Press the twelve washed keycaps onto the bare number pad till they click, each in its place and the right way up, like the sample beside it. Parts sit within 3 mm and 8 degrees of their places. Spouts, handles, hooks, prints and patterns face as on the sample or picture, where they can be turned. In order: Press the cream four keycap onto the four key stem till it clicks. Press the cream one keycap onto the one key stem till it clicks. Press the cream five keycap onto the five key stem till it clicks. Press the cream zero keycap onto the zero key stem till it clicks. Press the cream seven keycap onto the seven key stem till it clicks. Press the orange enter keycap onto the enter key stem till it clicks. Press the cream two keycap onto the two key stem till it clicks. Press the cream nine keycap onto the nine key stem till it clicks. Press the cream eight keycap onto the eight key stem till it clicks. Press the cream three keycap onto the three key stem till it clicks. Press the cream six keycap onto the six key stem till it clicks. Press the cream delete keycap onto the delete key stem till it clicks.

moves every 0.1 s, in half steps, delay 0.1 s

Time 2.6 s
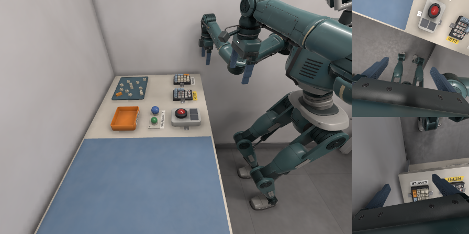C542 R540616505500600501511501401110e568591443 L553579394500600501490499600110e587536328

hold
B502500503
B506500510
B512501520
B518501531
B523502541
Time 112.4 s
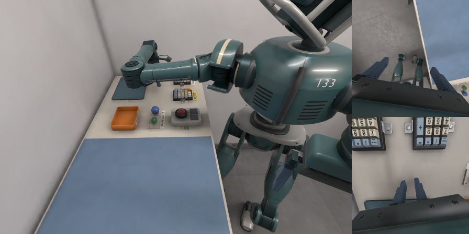C542 R462633472507600501522500402022e459576396 L556579281499600500413499550110e629536270

R356506533496492522500e502492550
R358512531496494522500e506498554
R368520529496494522500
R398522523498494518500
R434520516498496512500
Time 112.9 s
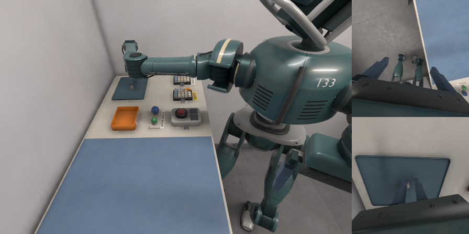C542 R431636478492600497528499404022e459574408 L556579281499600500413499550110e629536270

R466512508500498508500
R488504504
hold
hold
hold
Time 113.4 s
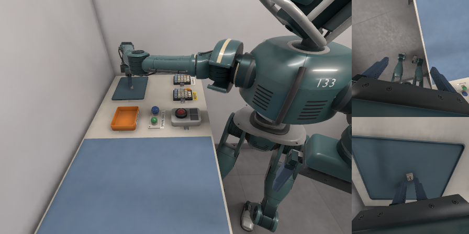C542 R425638480488599496529500404022e461574414 L556579281499600500413499550110e629536270

R498508500
R496514498
R498514500
R498510500
R500508500
hold
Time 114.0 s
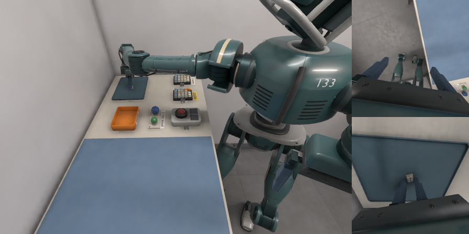C542 R424641480488599496529500404022e461574414 L556579281499600500413499550110e629536270

hold
R500500500500500500490
hold
hold
hold
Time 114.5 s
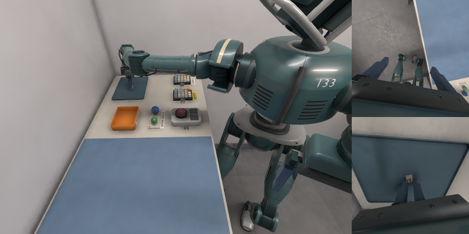C542 R424641480488599496529500404015e461574414 L556579281499600500413499550110e629536270

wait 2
R500476500
R504454500500502500500
R522448496500514498500
R546458492500530498500
R580478485500548498500
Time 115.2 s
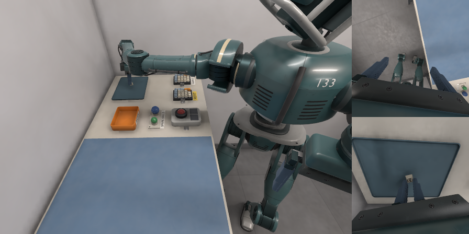C542 R427632479488599498523500403014e460573409 L556579281499600500413499550110e629536270

R606494479498564498500
R622502475498574498500e494502442
R626502475500578498500e498506452
R630502475500578496500e498504460
R630500475498578496500e500498472
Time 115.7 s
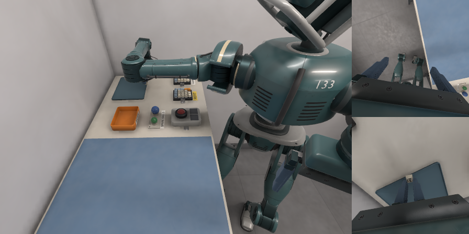C542 R455630474488599505463500407014e458573395 L556578281499600500413499550110e629537270

R632502473498580496500e500502484
R632500473498580496500e500502494
R632504473498578496500
R632504473498578496500
R630508471498576496500
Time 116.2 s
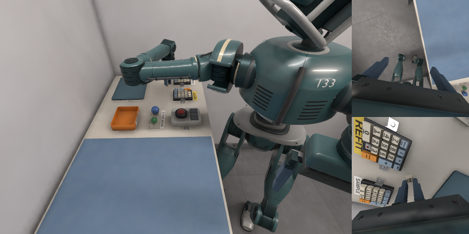C542 R489630467493599511412499453014e458573395 L556579281499600500413499550110e629536270

R620508473500570496500
R594508479500556496500
R562508486498538498500
R528506492498518498500
R510502498
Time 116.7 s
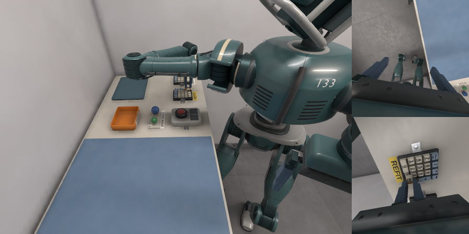C542 R513632462500599512400499501014e459572404 L556579281499600500413499550110e629536270

hold
hold
hold
R498504500
R496510500
R496512500
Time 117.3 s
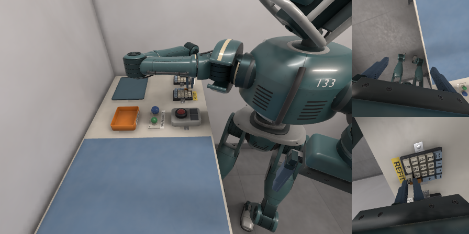C542 R514633462501599512400500501014e459572404 L556579281499600500413499550110e629536270

R498512500
R500510500
R500506500
R500502500
R500502500500500500505
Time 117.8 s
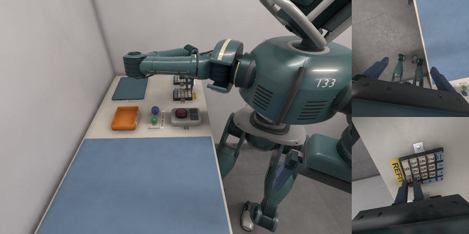C542 R513635462500599512400500501014e459572404 L556579281499600500413499550110e629536270

hold
hold
hold
hold
hold
